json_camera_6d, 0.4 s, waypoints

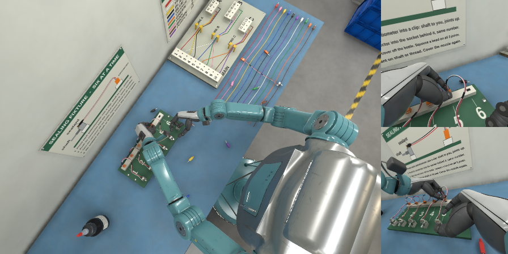R -66 22 1084, -49 79 37, -79 -59 20, 18, tips 15 24 124, 15 70 125, 6 44 74. L -183 -6 1106, 22 -27 94, 88 48 -8, 0, tips 15 -37 124, 16 -55 125, 6 -44 63. Base. Camera 1139, 0 -20 -98
{"right": {"position": [-0.066, 0.022, 1.084], "rotation": [-0.373, 0.198, -0.906, -0.787, -0.585, 0.196], "gripper": 0.018, "thumb": [0.015, 0.024, 0.124], "index": [0.015, 0.070, 0.125], "middle": [0.006, 0.044, 0.074]}, "left": {"position": [-0.183, -0.006, 1.106], "rotation": [0.426, -0.839, -0.340, 0.876, 0.476, -0.075], "gripper": 0.000, "thumb": [0.015, -0.037, 0.124], "index": [0.016, -0.055, 0.125], "middle": [0.006, -0.044, 0.063]}, "base": [0.000, 0.000, 0.000]}

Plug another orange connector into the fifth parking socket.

{"right": {"position": [-0.066, 0.022, 1.084], "rotation": [-0.373, 0.198, -0.906, -0.787, -0.585, 0.196], "gripper": 0.019, "thumb": [0.015, 0.023, 0.124], "index": [0.015, 0.070, 0.125], "middle": [0.006, 0.044, 0.074]}, "left": {"position": [-0.182, -0.008, 1.110], "rotation": [0.462, -0.829, -0.316, 0.863, 0.502, -0.054], "gripper": 0.001, "thumb": [0.017, -0.052, 0.119], "index": [0.019, -0.041, 0.120], "middle": [0.006, -0.044, 0.063]}, "base": [-0.001, 0.000, 0.000]}
